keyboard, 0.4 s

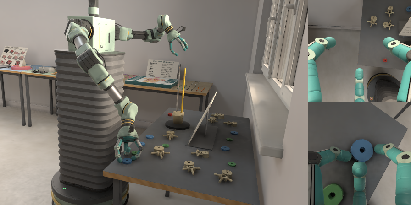R -88 524 1007, 7 76 -64, -97 21 14, 41, tips 0 -25 134, 34 20 147, 18 -10 95. L 198 86 1819, 59 80 -4, 20 -20 -96, 89, tips 0 56 146, 49 -29 147, -39 -23 147. Base. Camera 523, 1 25 97, 100 -5 0

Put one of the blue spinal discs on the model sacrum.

R> x18 index -6 -3 0 middle 0 1 0 L> x1
